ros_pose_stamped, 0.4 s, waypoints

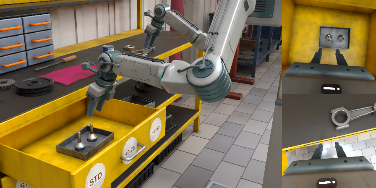R 676 -200 457, 41 -5 -91, -12 -99 0, 41. L 486 501 357, 39 1 -92, 4 -100 1, 44. Camera -220 1315 816, 50 -80 -35, -85 -53 0
right_pose: {position: {x: 0.6758, y: -0.1998, z: 0.4572}, orientation: {x: 0.975, y: -0.059, z: 0.212, w: 0.012}}
right_gripper: {position: 0.0411}
left_pose: {position: {x: 0.4857, y: 0.5008, z: 0.3574}, orientation: {x: -0.980, y: -0.021, z: -0.197, w: 0.001}}
left_gripper: {position: 0.0441}

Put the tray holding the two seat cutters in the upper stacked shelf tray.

right_pose: {position: {x: 0.7654, y: -0.1593, z: 0.4947}, orientation: {x: 0.933, y: -0.093, z: 0.346, w: 0.034}}
right_gripper: {position: 0.0301}
left_pose: {position: {x: 0.5588, y: 0.5632, z: 0.2764}, orientation: {x: -0.939, y: -0.037, z: -0.341, w: 0.015}}
left_gripper: {position: 0.0297}
